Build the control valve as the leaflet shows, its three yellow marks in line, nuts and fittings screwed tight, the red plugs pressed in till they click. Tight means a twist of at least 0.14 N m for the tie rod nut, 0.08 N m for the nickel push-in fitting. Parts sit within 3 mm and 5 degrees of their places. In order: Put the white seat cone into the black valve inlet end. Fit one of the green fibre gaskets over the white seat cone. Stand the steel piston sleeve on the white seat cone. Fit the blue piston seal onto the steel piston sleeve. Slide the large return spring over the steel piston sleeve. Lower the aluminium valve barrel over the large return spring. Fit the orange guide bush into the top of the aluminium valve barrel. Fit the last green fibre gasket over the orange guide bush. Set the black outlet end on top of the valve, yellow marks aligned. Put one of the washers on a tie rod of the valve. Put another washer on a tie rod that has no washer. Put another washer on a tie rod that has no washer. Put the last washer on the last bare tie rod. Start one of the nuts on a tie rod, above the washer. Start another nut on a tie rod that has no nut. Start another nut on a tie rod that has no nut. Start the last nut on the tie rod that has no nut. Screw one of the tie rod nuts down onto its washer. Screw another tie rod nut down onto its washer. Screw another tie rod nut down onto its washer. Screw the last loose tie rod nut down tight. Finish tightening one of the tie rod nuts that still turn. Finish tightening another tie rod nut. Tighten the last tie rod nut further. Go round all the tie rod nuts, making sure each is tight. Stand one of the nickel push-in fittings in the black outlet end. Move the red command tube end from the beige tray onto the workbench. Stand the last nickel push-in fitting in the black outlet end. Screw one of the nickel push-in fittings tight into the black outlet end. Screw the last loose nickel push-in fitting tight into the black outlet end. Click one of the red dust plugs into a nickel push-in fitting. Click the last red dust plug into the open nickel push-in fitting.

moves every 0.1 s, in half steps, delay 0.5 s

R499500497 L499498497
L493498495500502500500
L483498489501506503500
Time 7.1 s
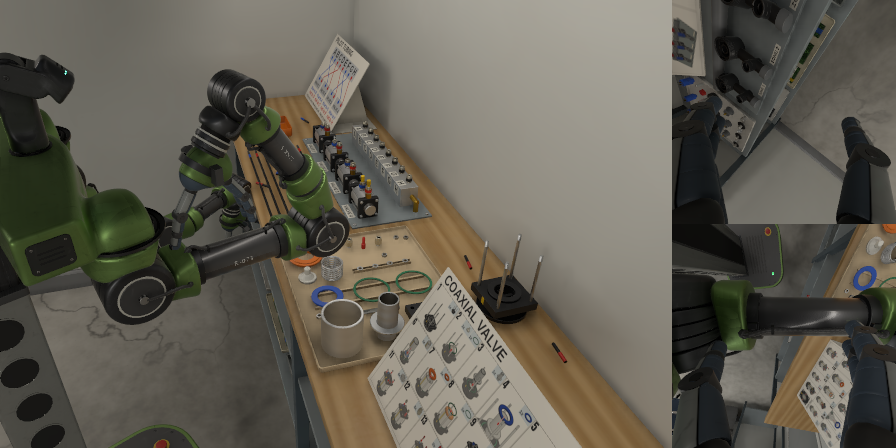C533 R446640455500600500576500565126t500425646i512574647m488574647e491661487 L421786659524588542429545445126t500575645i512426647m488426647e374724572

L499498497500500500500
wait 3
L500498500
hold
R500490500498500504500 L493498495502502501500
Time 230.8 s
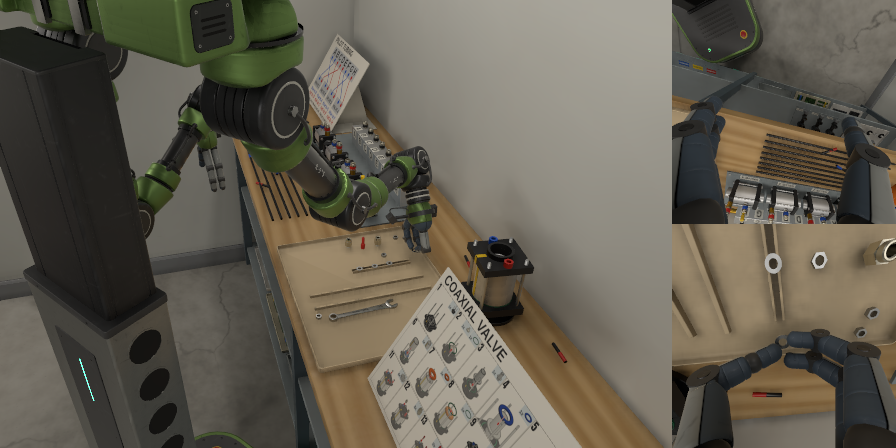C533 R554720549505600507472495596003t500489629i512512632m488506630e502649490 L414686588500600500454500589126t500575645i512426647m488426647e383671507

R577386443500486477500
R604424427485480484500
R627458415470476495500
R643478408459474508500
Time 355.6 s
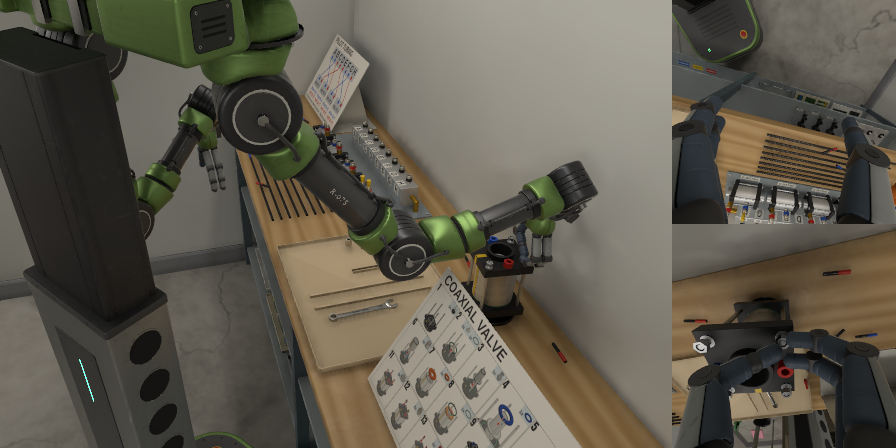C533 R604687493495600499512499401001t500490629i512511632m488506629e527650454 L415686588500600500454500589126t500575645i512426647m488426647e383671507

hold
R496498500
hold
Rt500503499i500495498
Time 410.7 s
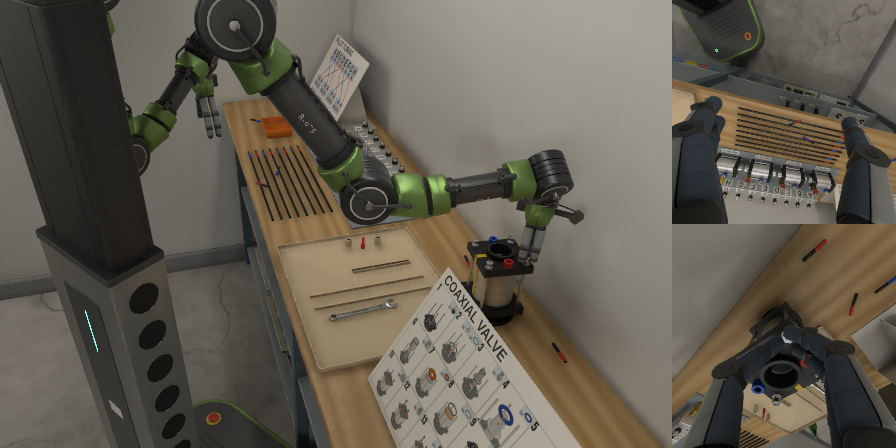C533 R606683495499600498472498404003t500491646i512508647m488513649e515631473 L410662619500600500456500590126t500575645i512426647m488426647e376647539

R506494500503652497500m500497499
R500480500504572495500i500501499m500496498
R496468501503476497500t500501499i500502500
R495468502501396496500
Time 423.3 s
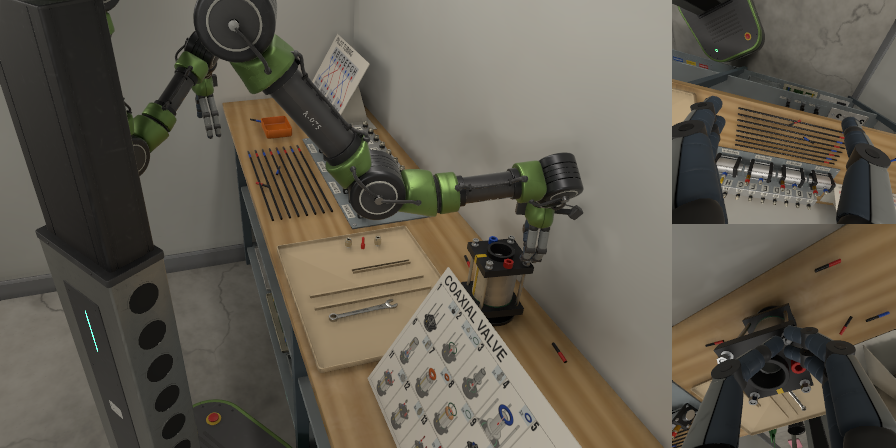C533 R605684495500600498500498400000t500491645i512508647m488506645e518629473 L409662619500600500456500590126t500575645i512426647m488426647e376647539

R498498499503570497500
R494494498503476497500m500506504
R494488504503396497500m500502502
R495484509503356499500m500497499
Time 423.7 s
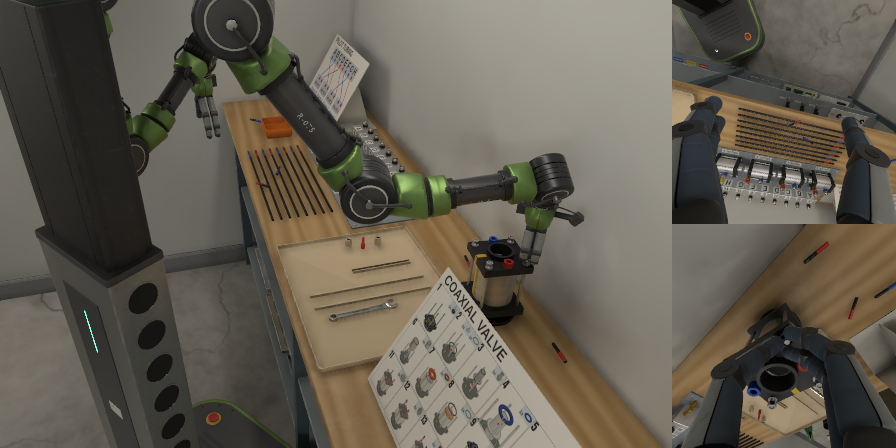C533 R606684494499600499465498406000t500491645i512508647m488505644e514631473 L409662619500600500456500590126t500575645i512426647m488426647e376647539

R493494508503340499500m500496498
R490508503503350499500m500496498
R492516497504432499500m500498498
R498516495504528499500
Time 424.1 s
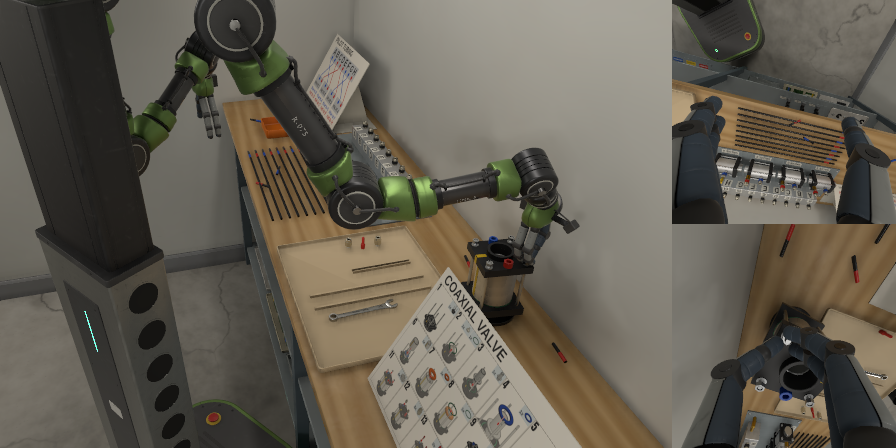C533 R606684494499600499425498434002t500491645i512508647m488512649e508635474 L409662619500600500456500590126t500575645i512426647m488426647e376647539

R503510499502606501500m500499499
R505504504500646500500i500502501m500499499
R505500504500662500500i500505503m500498500
R504496501501652496500i500508504
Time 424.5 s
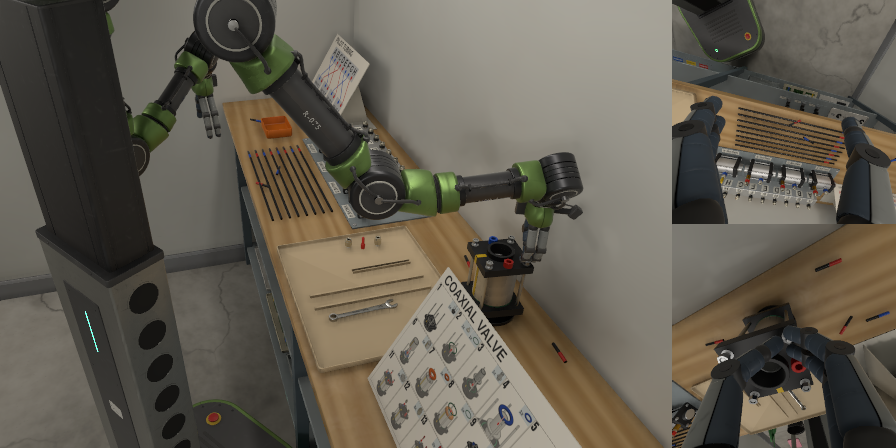C533 R605684495500600498500498400001t500491645i512508647m488509648e518629473 L409662619500600500456500590126t500575645i512426647m488426647e376647539

R500492500503572497500i500511505m500497501
R494488500503476497500i500512504m500496500
R497482503503396497500
R497484508501356496500i500493496m500501499
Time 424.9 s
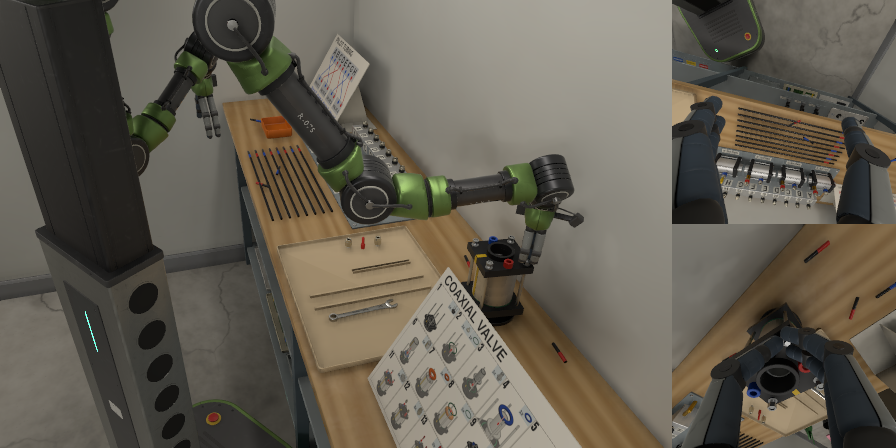C533 R606685494499600498455498411000t500491645i512505645m488509646e514631473 L409662619500600500456500590126t500575645i512426647m488426647e376647539

R496494507503340497500i500491496m500502500
R491508501503350499500i500492497
R492516497504430499500
R498516495502526501500m500501500
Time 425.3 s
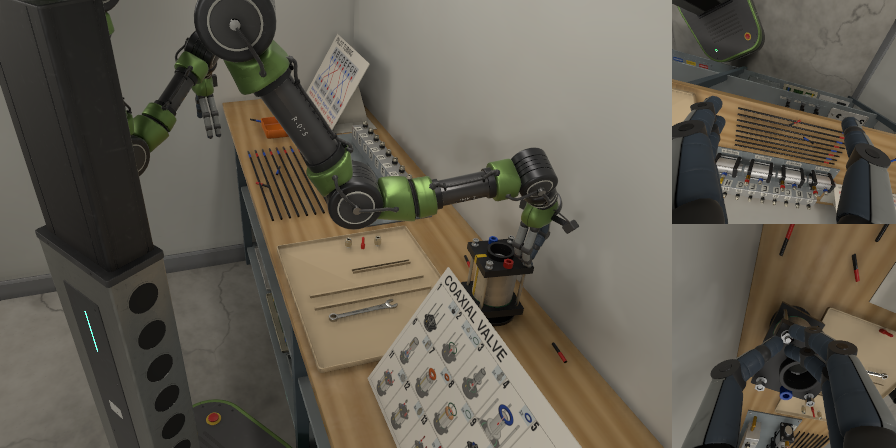C533 R606684495498600499424498435003t500491645i512514650m488507647e508635474 L409662619500600500456500590126t500575645i512426647m488426647e376647539

R504508499502606501500m500502500
R507504504500646500500i500500501m500504502
R508500503501664498500i500503502m500506503
R504498499501652496500i500506503m500506503
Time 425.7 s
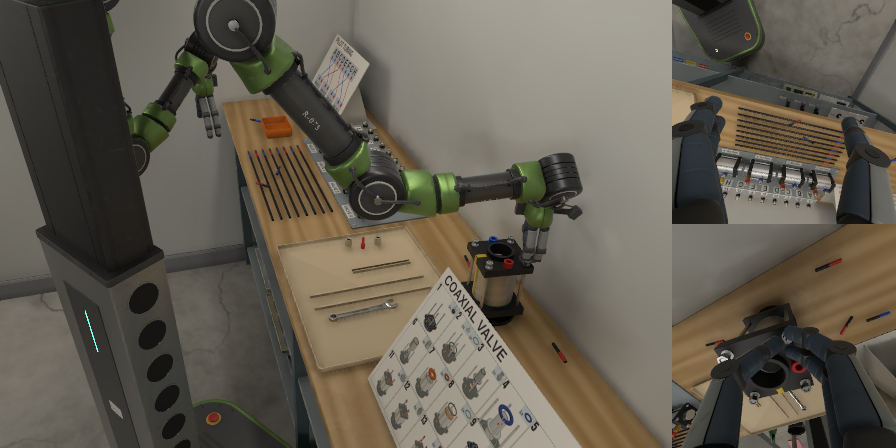C533 R605684495500600499500499400000t500491645i512509646m488507646e517629473 L409662619500600500456500590126t500575645i512426647m488426647e376647539

R499494497503572497500i500509504m500505503
R492488497503474497500i500510504
R492484504503396499500
R493486508503356499500i500499499m500495498
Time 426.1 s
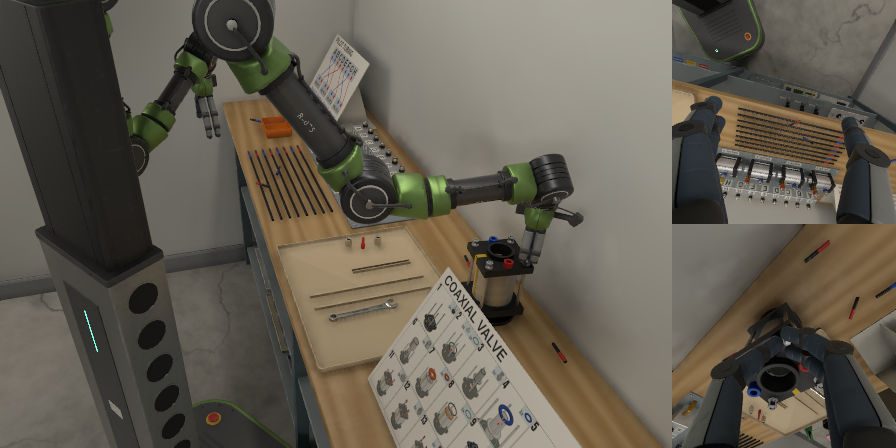C533 R606685495499600499465498406000t500491645i512505645m488507646e514631473 L409662619500600500456500590126t500575645i512426647m488426647e376647539

R496494507503340499500m500495497
R493508502504350499500
R494516498504432499500m500499499
R498516495503528499500i500498499
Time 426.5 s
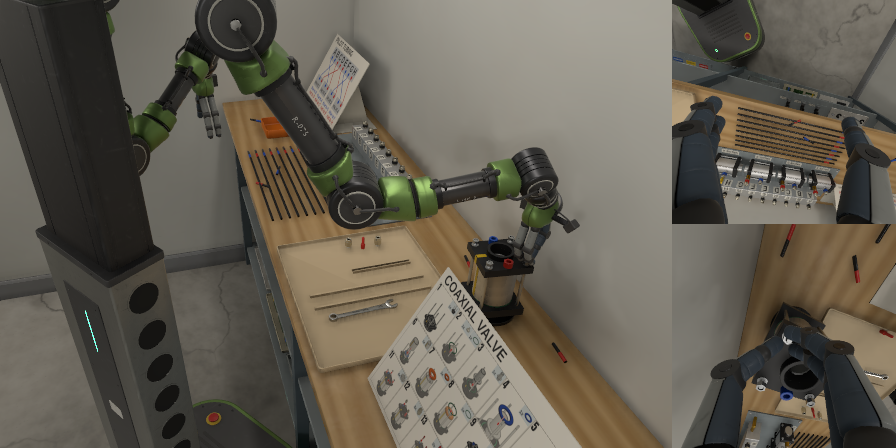C533 R606684494499600499429498430004t500491645i512511649m488512649e508635474 L410662619500600500456500590126t500575645i512426647m488426647e376647539

R502508501501606498500i500497498
R505504504500646500500m500501501
R505500504501662498500i500500501m500502502
R504496501503652497500t500501500i500503503m500501502
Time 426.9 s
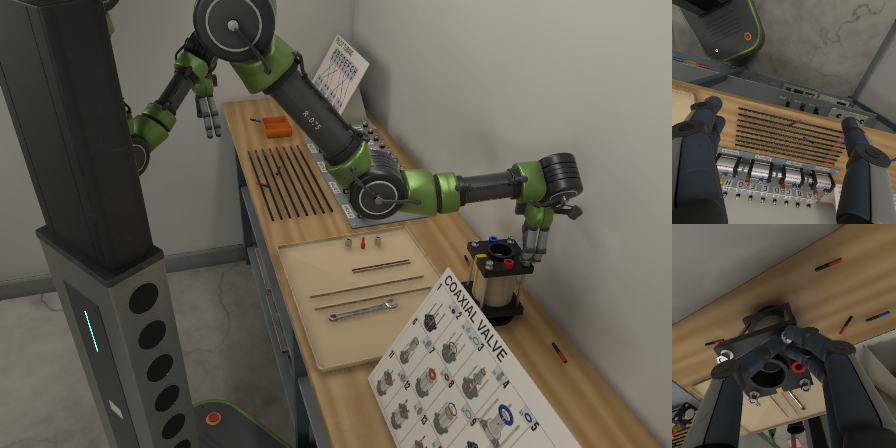C533 R605684495500600498500498400001t500491645i512509647m488508646e518629473 L409662619500600500456500590126t500575645i512426647m488426647e376647539

R500490500504572495500i500506504m500499501
R494486498503476497500i500509505m500496500
R494484504503396499500
R495486509501356498500i500502499m500497497
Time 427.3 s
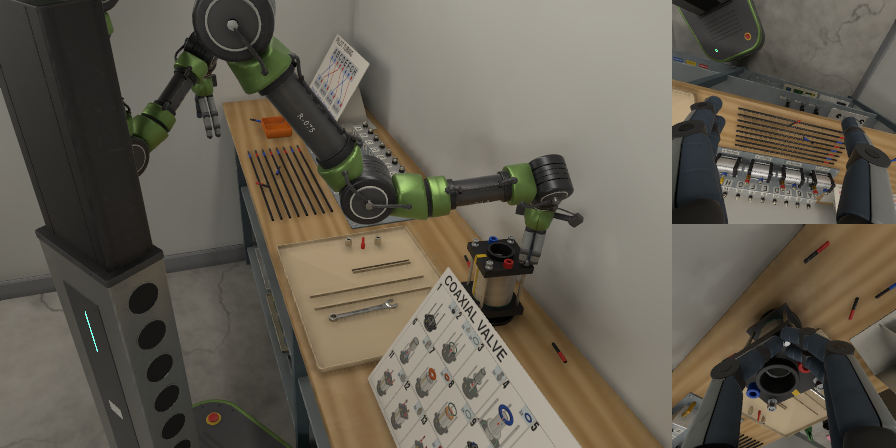C533 R606685494499600498455498411000t500490645i512505645m488509647e514631473 L409662619500600500456500590126t500575645i512426647m488426647e376647539

R496496507503340499500i500498497m500500498
R493508502504350499500m500501499
R494514498504432499500i500497498
R498514495504528499500i500496499
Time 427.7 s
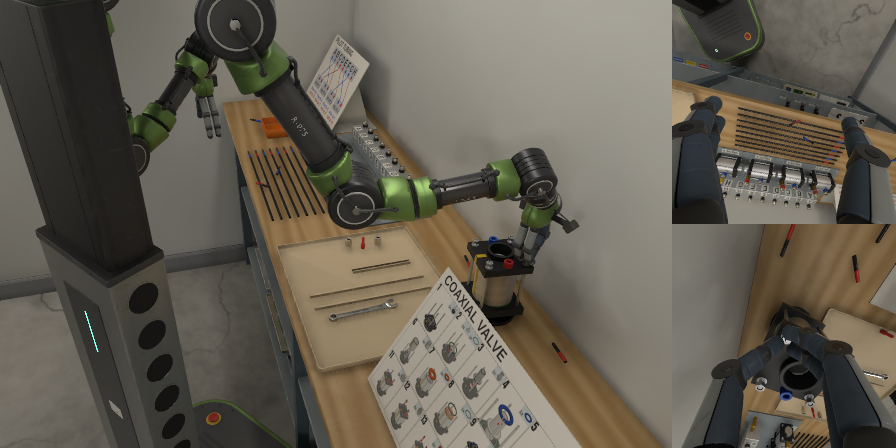C533 R606684494499600499429499430000t500491645i512509648m488509648e507635474 L409662619500600500456500590126t500575645i512426647m488426647e376647539

R502506501501606498500i500495499m500501501
R506502506500646500500i500495500m500502502
R505502504501662498500t500499500i500498502m500504503
R503500499503652497500i500501503m500504503
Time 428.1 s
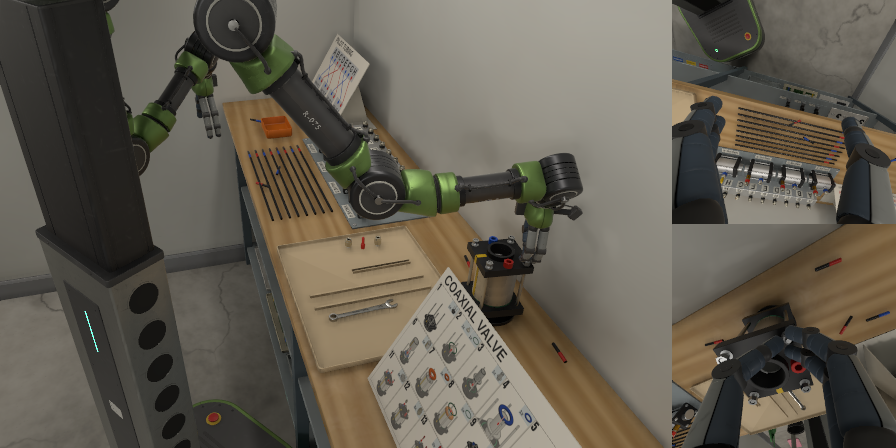C533 R605684495500600498500498400000t500491645i512510647m488507646e518629473 L409662619500600500456500590126t500575645i512426647m488426647e376647539

R500492500503572497500i500506503m500501501
R498484506503476497500i500512504m500498500
R494486504503396499500
R492490499503364499500t500501500i500504499m500496497
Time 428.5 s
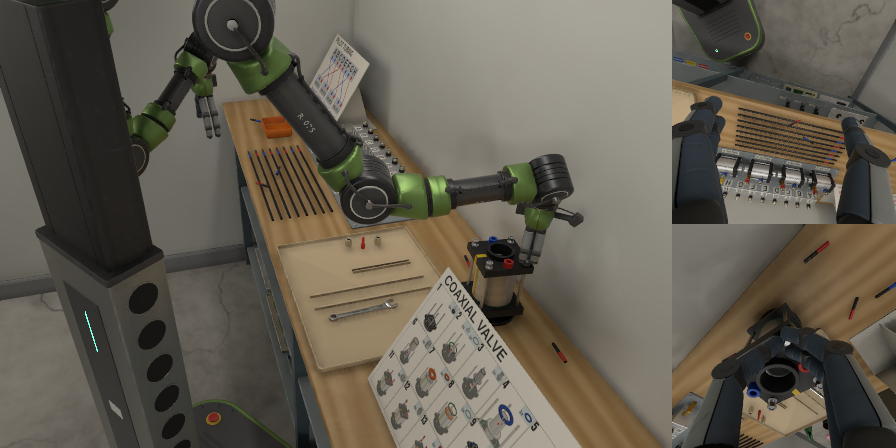C533 R606685494499600498455498411000t500491645i512505645m488508647e514631473 L409662619500600500456500590126t500575645i512426647m488426647e376647539

R492494497503388497500i500499497m500498498
Ri500496497
Ri500498499
hold
